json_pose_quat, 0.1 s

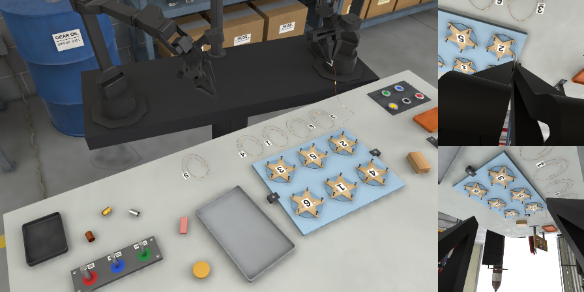R 394 -188 267, 31 52 -80, -95 25 -21, 66. L 332 211 248, 35 8 -93, -17 98 2, 0. Camera 1136 -404 870, -65 20 -73, 29 96 0
{"right": {"position": [0.394, -0.188, 0.267], "rotation": [0.300, -0.603, 0.732, 0.106], "gripper": 0.066}, "left": {"position": [0.332, 0.211, 0.248], "rotation": [0.183, -0.084, 0.979, 0.027], "gripper": 0.000}}

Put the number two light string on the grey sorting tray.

{"right": {"position": [0.395, -0.158, 0.274], "rotation": [0.319, -0.638, 0.692, 0.111]}, "left": {"position": [0.331, 0.180, 0.267], "rotation": [0.185, -0.015, 0.983, 0.012]}}
